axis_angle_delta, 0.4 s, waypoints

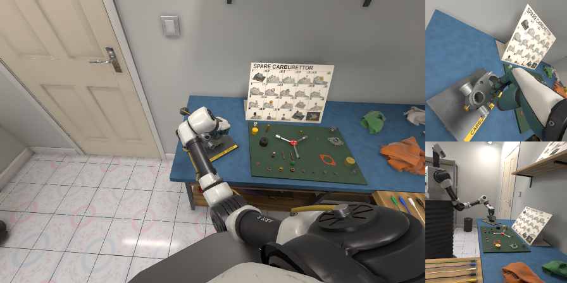R 542 -285 105, 3 -3 -100, 49 -87 4, 1, tips 18 38 124, 23 52 125, 7 56 126, -10 41 56, -22 41 51. Base. Head -26 49. Camera 69 -36 694, 58 -28 -76, -43 -90 1

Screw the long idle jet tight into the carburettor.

position: 0.1 0.0 -0.1; rotation: 0.00 0.02 -1.00 48.9; gripper: 0.0; thumb: -0.1 1.2 -0.4; index: -0.1 -0.5 -0.2; middle: -0.1 -0.8 -0.4; ring: -0.1 0.2 -0.1; little: 0.0 0.0 0.0
base: 0.0 0.0 0.0
head: 0.1 0.0
